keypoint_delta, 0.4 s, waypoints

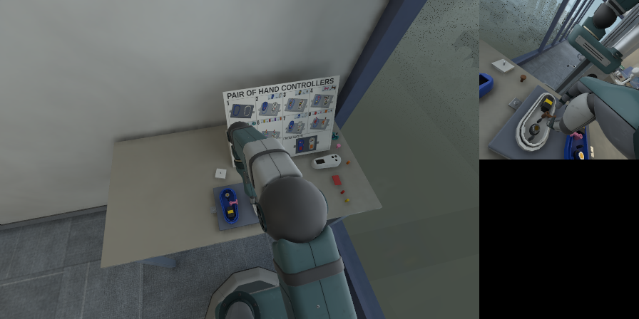R 54 702 255, 11 99 -5, 13 -7 -99, 14, tips 15 27 124, 15 67 125, 6 44 74. Base. Head 77 60. Camera 764, 0 87 50, 100 0 0

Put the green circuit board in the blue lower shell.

R501496499500501507500501498t500499500i500501500m500500499 B500500500
